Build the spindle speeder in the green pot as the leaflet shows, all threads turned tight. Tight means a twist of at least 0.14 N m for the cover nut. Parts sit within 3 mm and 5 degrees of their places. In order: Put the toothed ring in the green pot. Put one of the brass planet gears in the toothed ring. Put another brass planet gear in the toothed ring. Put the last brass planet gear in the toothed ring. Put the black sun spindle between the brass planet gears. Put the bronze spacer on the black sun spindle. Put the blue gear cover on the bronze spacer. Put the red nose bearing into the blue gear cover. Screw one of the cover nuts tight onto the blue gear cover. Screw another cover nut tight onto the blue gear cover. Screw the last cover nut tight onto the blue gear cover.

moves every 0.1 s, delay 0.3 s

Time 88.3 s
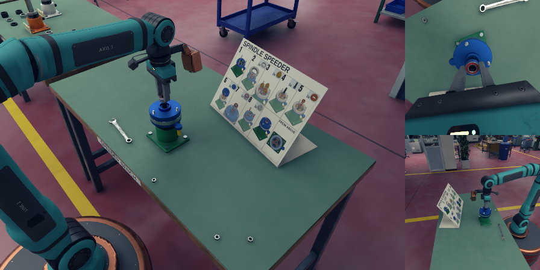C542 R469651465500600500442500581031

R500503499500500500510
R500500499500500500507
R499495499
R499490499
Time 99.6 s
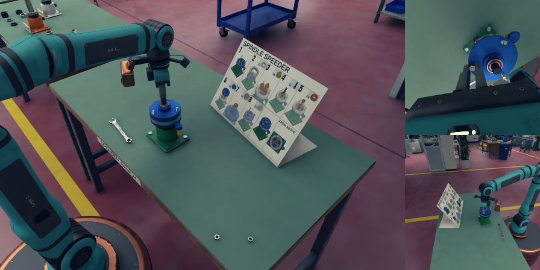C542 R467660476500600500500500400012

R500499499500573500500
R500499499500573500500
R500499499500573499500
R500499499500574499500
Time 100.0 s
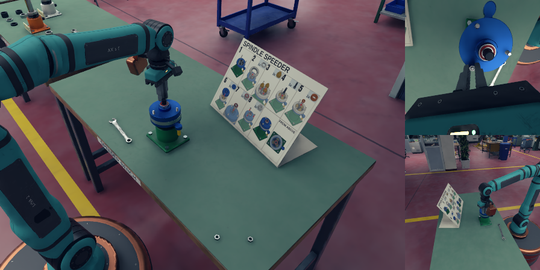C542 R467660476499600500435499424012

R500499499500574499500
R500499499500574499500
R500499499500573499500
R500499499500573499500
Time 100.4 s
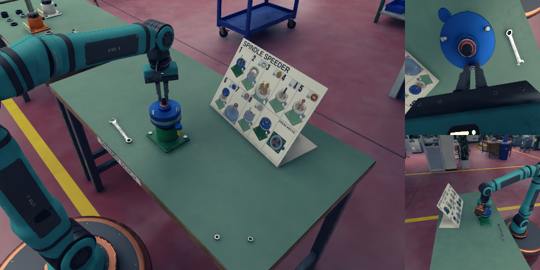C542 R467660476499600500400499508012

R500499499500573499500
R500499499499573499500
R500499499499573500500
R500499499499574500500
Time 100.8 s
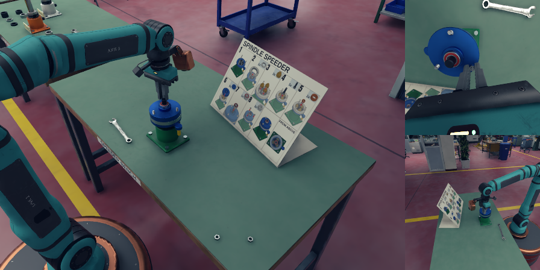C542 R467660476500600500431499572012

R500499499500574500500
R500499499500574499500
R500499499499573500500
R500499499499573500500
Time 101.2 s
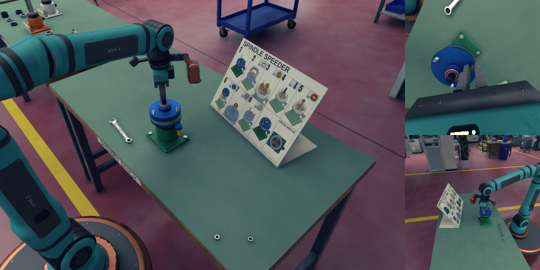C542 R467660476500600500507500600012

R500499499499573500500
R500499499500573500500
R500499499500574500500
R500499499500572500500
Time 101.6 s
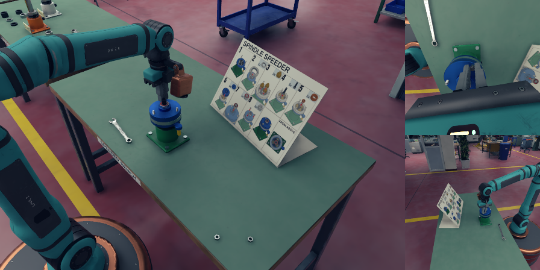C542 R467660476500600500584500554012

R500499499500555500500
R500499499500532500500
hold
hold
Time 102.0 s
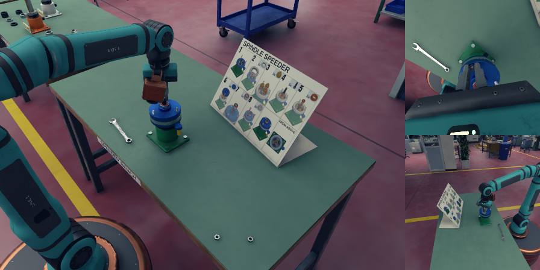C542 R467660476500600500599500484012

hold
hold
R500499499500500500510
R500499499500500500507
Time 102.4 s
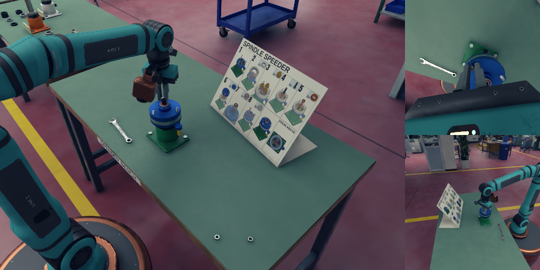C542 R467660476500600500597500477012

hold
hold
R499499500500491500500
R499499500500470500500
R500498500500448500500
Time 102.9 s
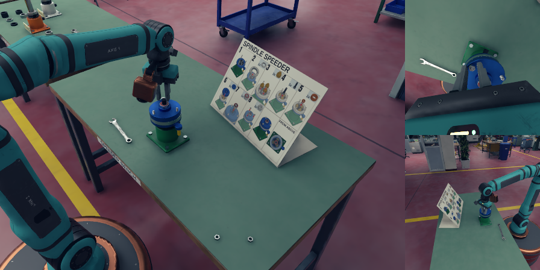C542 R467660476500600500597500477022

R500498499500434500500
R500498499500429500500
R499499499500427500500
R499499499501427500500
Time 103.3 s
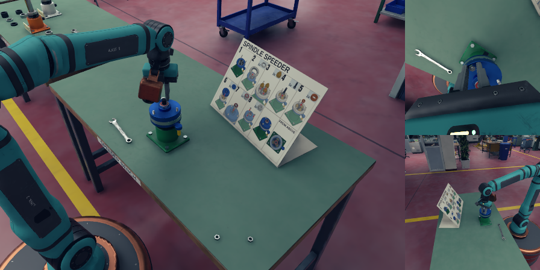C542 R467660476500600500597500522019

R499499499501427500500
R499499499501427500500
R499499499501426499500
R500499499501426499500
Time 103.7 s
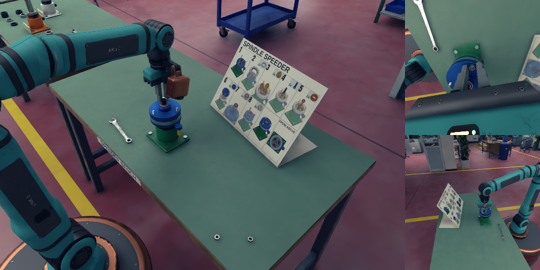C542 R467660476499600500559501581019

R500499499500426500500
R500499499500427500500
R499499499500427500500
R499499499501427500500
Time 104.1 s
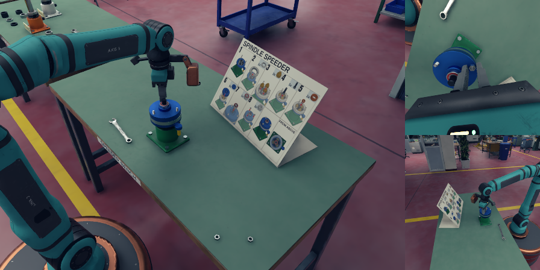C542 R467660476500600500479500598019

R499498499501427500500
R500499499500426500500
R500499499500426500500
R500499499500426500500
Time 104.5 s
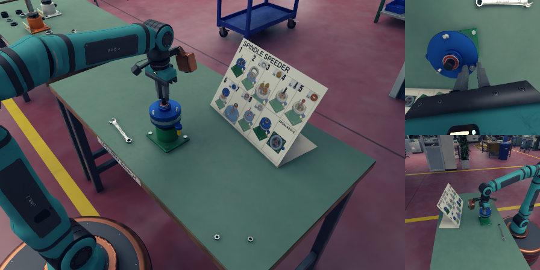C542 R467660476500600500409500542019

R499499499500427501500
R499499499500427501500
R499499499500427501500
R500499500500427500500
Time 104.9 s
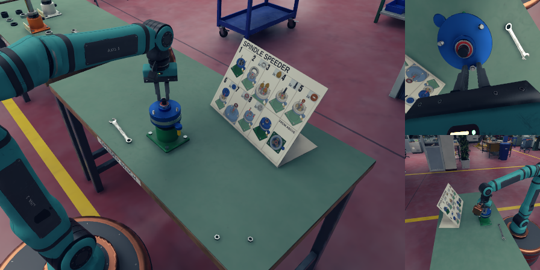C542 R467660476500600500408500461019

R500499500500427500500
R500499499500426500500
R500499499500432500500
R499499499500452500500
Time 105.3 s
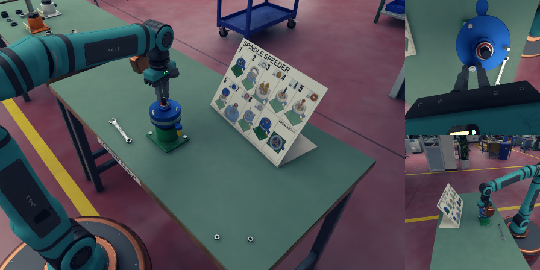C542 R467660476500600500457500410019

R499499499500474500500
hold
hold
hold
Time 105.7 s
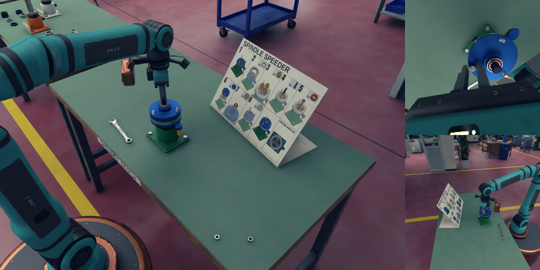C542 R467660476500600500524500403019

R500498499500500500489
hold
hold
hold
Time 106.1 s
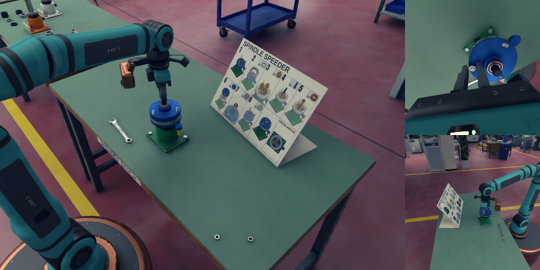C542 R467660476500600500529500404012

hold
R500498499500515500500
R500498499500537500500
R500498499500557500500
R500498499500568500500
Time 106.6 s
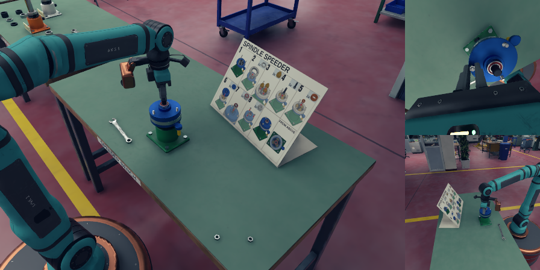C542 R467660476500600500526500404012

R500498499500572500500
R500498500500573500500
R500498500500573499500
R500498500500574499500
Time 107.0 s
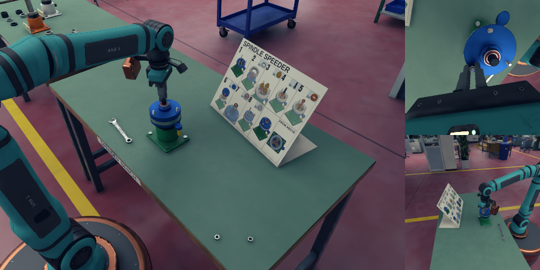C542 R467660476500600500459499409012

R500498500500574499500
R500498500501574499500
R500498500501573499500
R500498500500573499500
